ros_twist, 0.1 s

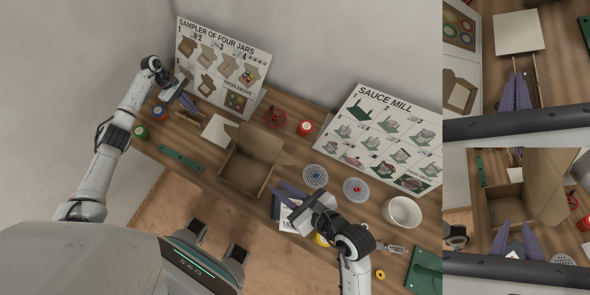R 423 -110 937, 26 66 -70, 93 -37 0, 26. L 574 343 828, 0 -53 -85, -100 0 0, 2. Base. Camera 267 -30 1624, 25 22 -94, 50 -86 -6

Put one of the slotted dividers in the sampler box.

right_twist: {linear: {x: 0.000, y: 0.000, z: 0.000}, angular: {x: 0.00, y: 0.00, z: 0.00}}
right_gripper: {position: 0.026}
left_twist: {linear: {x: 0.007, y: -0.006, z: 0.110}, angular: {x: 0.00, y: 0.00, z: 0.00}}
left_gripper: {position: 0.000}
cmd_vel: {linear: {x: 0.000, y: 0.000}, angular: {z: 0.00}}
